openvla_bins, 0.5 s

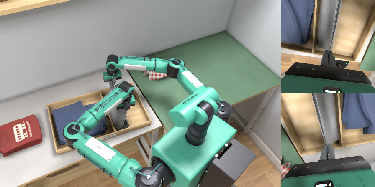R -186 -48 1671, -10 66 75, -92 22 -31, 3. L -98 114 1542, -10 66 74, 93 -22 31, 3. Base. Camera 2166, 3 -64 -76

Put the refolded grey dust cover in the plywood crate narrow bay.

161 136 159 123 118 137 1 161 137 159 123 118 136 0 128 128 128
